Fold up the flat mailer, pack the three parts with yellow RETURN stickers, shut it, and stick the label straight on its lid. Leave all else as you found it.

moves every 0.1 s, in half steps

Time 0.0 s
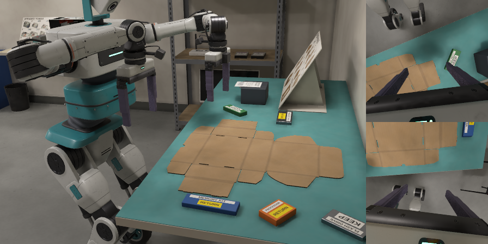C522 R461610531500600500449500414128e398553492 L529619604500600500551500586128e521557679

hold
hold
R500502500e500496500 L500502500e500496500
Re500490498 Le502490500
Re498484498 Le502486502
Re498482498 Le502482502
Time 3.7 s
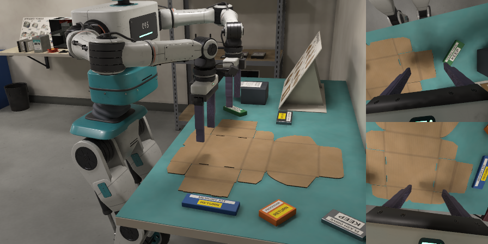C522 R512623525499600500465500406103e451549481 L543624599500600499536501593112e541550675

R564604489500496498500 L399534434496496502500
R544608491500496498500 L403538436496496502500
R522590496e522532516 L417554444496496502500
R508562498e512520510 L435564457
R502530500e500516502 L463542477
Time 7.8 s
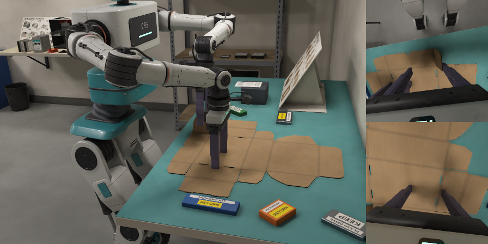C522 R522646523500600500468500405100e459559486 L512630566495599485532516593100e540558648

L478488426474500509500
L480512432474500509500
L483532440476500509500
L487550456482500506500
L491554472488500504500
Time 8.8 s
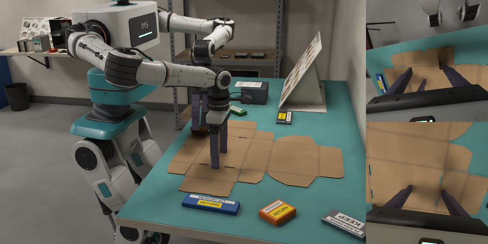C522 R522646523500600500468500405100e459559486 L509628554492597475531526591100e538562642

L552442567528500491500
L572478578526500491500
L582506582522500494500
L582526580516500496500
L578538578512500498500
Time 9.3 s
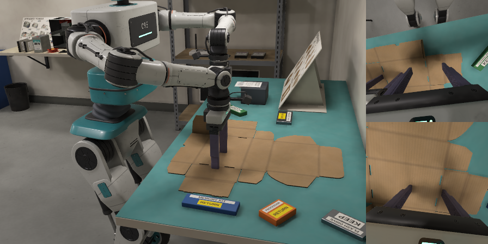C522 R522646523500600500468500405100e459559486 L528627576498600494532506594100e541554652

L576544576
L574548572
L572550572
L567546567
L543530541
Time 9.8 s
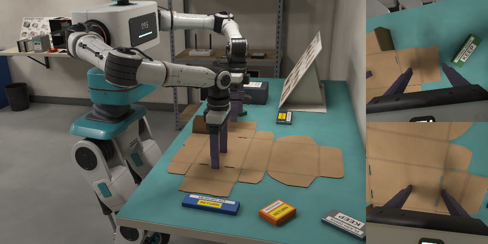C522 R522646523500600500468500405100e459559486 L545638594498600495532505595100e541559671

hold
L502502498
hold
hold
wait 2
L500502496
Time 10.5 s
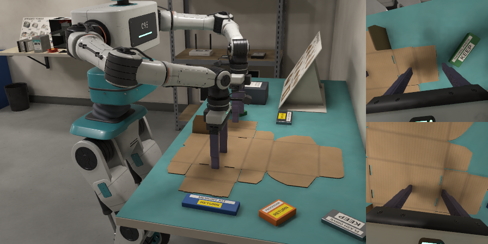C522 R522646523500600500468500405100e459559486 L547639596499600496532505595100e541559672

hold
hold
hold
L502520496e500504496
L500538494e500510490
L500538494
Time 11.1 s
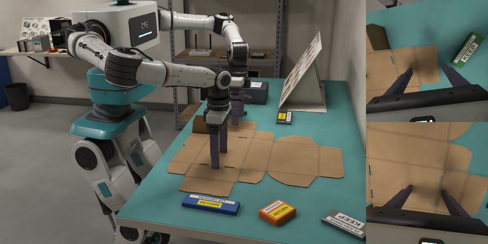C522 R522646523500600500468500405100e459558486 L546643595498600496532504595100e541560671

L500526492
L498514484
L494504478502500500500
L494500478508500498500
L498492486514500496500
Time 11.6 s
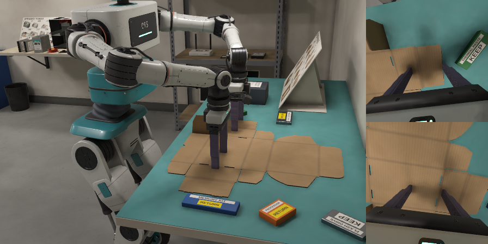C522 R522646523500600500468500405100e459558486 L546646593499600498532502595102e541562665

L496484484514500494500
L496478482514500496500
L494474478512500496500
L493472474510500496500
L491474470508502498500
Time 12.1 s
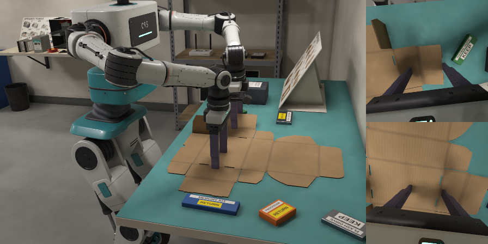C522 R522646523500600500468500405100e459558486 L545639591506599516531483594102e541557653

L491478472
L500490500486500504500
L511508528472500509500
L513534536468500511500
L511552524472500511500
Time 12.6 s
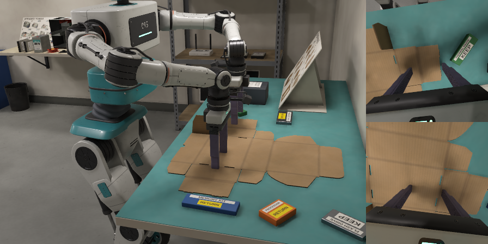C522 R522646523500600500468500405100e459558486 L546639594502600503532496595100e541558665

L506546508484500506500
L502528496494500502500
L498514484
L496502478
L493488476
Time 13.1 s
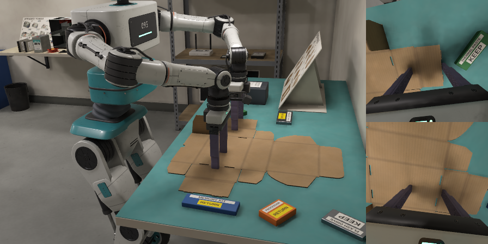C522 R522646523500600500468500405100e459558486 L545646593499600496532504595101e541562668

L498470484
L496460480
L493456474
L489444462
L485430450
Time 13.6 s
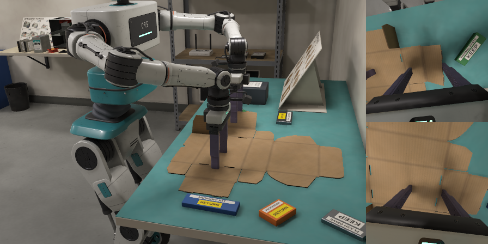C522 R522646523500600500468500405100e459558486 L544634588499600497531503595101e541557665

L483426442
L480430432
L478440426
L476450421
L472462413
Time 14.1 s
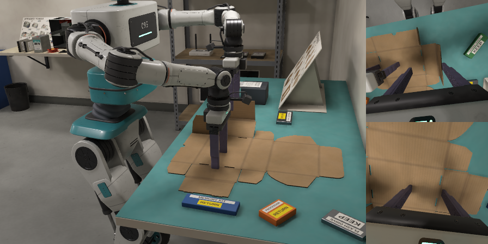C522 R522646523500600500468500405100e459558486 L538617571499600496532504595101e540549648

L478472414
L515480464
L560488515
L585506530
L588526520
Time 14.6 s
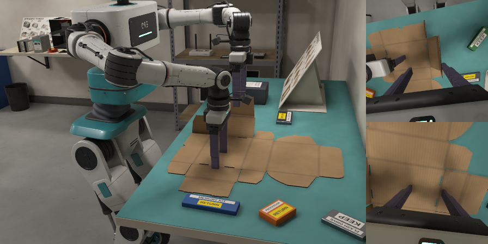C522 R522646523500600500468500405100e459558486 L546612564499600496532504595100e539547641

L588540512
L582548508500500500500
L560564507
L534582505
L508592504
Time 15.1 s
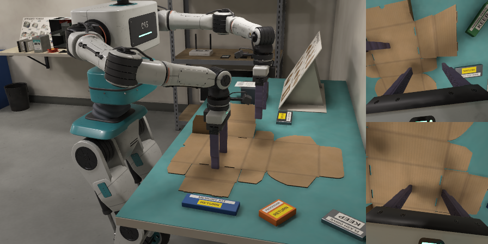C522 R522646523500600500468500405100e459558486 L563627567498600496532504595100e538555640

L492588502
L494556500
hold
hold
hold
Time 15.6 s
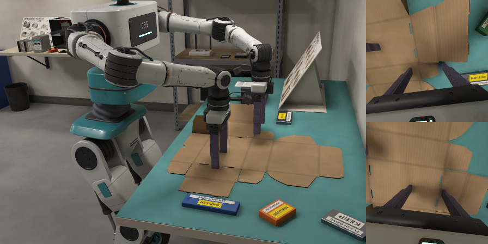C522 R522646523500600500468500405100e459558486 L562639567499600496532504595100e538561640

L500520494
L500538490
L500538490
L500526492
L498514484
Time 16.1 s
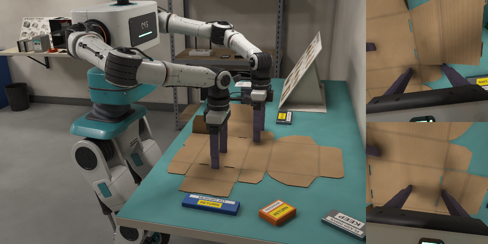C522 R522646523500600500468500405100e459558486 L561646566499600496532504595100e536565637

L496504478
L496492480
L496480482
L494470482
L492466480
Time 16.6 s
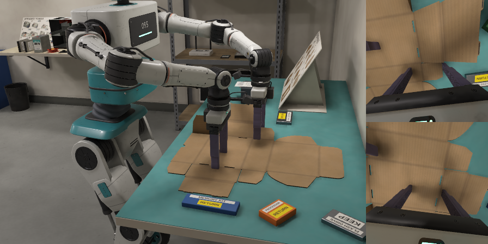C522 R522646523500600500468500405100e459558486 L561642564500600498531502595102e536563635

L489466474
L491474476
L498500496
L504530518
L506548520
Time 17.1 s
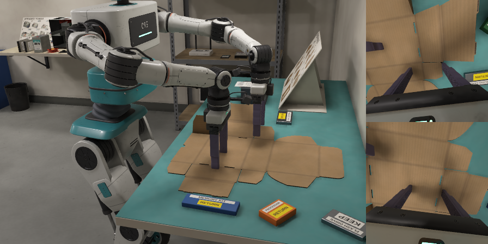C522 R522646523500600500468500405100e459558486 L561641565499600496532504595100e536561636

L504550508
L500532494
L496508484
L498486484
L498470484496500502500
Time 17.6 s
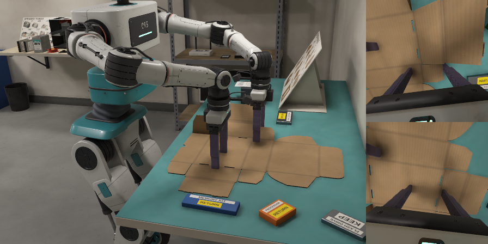C522 R522646523500600500468500405100e459558486 L561644564499600497531503595101e536564635

L493452472492500502500
L489442458490500504500
L481444440486502504500
L476454427482502506500
L476472425478500508500
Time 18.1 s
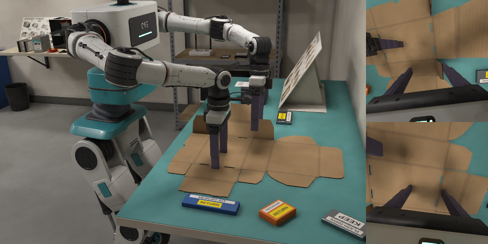C522 R522646523500600500468500405100e459558486 L556630550495599485531516594100e535559632

L478488426474500509500
L480512432474500509500
L483534440478500508500
L489550454484500506500
L493556470488500502500
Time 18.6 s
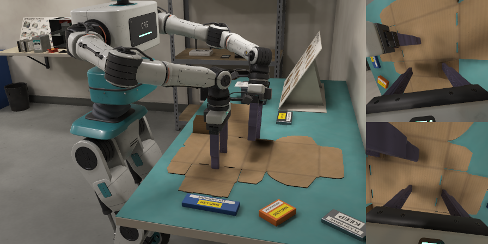C522 R522646523500600500468500405100e459558486 L551636535488593466530536589100e532566627

L498538486
R500516498 L500508498
R504486492 L506468510510500498500
R512452478 L511430524520496498500
R523442451502498498500 L499422534522474502500
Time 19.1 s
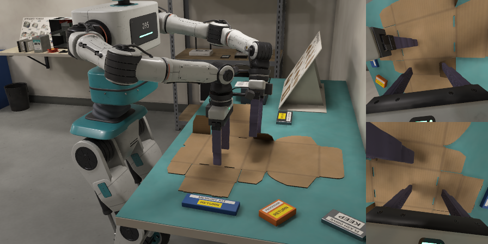C522 R524639519500600500468500405100e459556485 L552629537491596474527528592100e532562626

R530458429504498498500 L481446538520448510500
R536476419506500498500 L469486535514426520500
R540488417 L461516527507412526500
R550512431502500498500 L455530525503406528500e519516550
R555532449 L453532525503406528500e517514548
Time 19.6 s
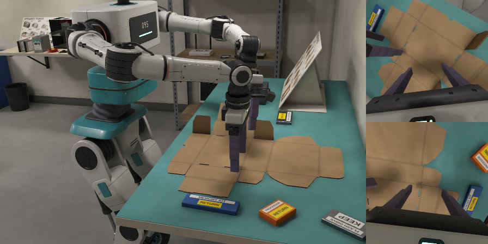C522 R535636499501600505468505405100e460555486 L542628546490596475451517585100e536559635

R535528471 L455532525505406526500
R514512490 L457538523505408526500
L462554519502422522500
L472570515502442518500
L484568506500468510500
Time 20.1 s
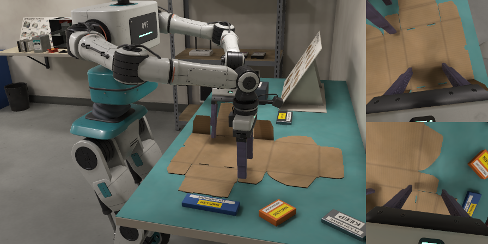C522 R538639497502600504468504405100e464557489 L533641551490595471407501536100e538566644

L494552502
L498528502
L500526502502500500500
hold
hold
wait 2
